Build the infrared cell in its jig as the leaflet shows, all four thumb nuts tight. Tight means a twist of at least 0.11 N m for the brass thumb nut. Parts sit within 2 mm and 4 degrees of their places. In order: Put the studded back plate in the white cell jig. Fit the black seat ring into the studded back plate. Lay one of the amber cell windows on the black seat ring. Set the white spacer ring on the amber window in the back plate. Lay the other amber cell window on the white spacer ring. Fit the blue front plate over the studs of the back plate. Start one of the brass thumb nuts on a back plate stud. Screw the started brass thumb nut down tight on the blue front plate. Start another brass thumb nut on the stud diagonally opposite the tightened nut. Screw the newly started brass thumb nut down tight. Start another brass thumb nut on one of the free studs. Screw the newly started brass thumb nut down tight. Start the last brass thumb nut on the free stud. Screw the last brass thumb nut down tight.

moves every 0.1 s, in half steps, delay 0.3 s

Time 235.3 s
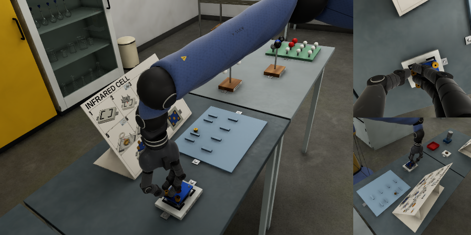C535 R475658385500600500590500543001t500486675i515508677m485512678e572544431

R503498504500602500500
R503498504500600500500
R505498503500598500500
R505498503500596500500
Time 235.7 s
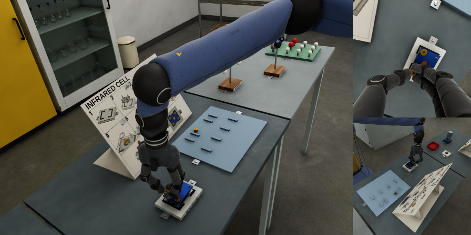C535 R475658386500600500594500467001t500486675i515508677m485511678e571552434

R505498503500594500500e500514502
R504498501500594500500e500506498
R504496501500594500500e499502496
R506498501500596500500t500501500e500502498
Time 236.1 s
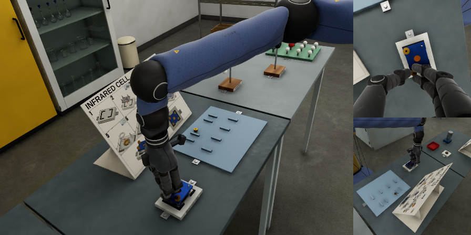C535 R475658387500600500540500408001t500487675i515508677m485512678e571559436

R506498499500596500500e500506498
R506496499500594500500e500504498
R506498499500594500500e499502496
R506498499500594500500i500498500e499502496
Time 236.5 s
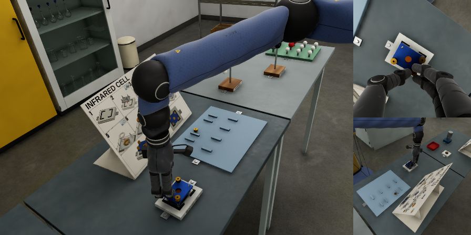C535 R476658387500600500479500402001t500487675i515509677m485512678e571558437

R505498497498594500500e500502500
R504498497498596500500e500504498
R504498497500596500500m500494498e499508494
R504498497500594500500t500502500e498502492
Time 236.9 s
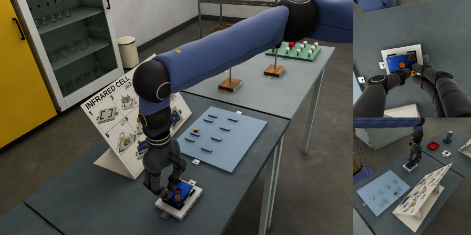C535 R477658386500600500420500439001t500487675i515508677m485512678e572558438

R504498497500584500500e498490488
R504496497500572500500e499474486
R504498497500546500500t500502499i500498499m500494498
R504498499e498494490
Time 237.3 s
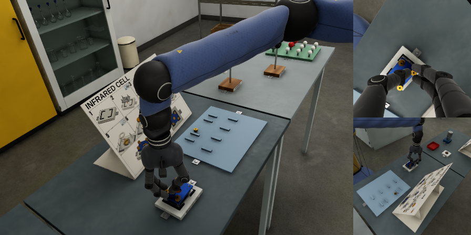C535 R477658386499600500400499505000t500487676i515508677m485511678e572558438

Rt500503499
hold
hold
hold
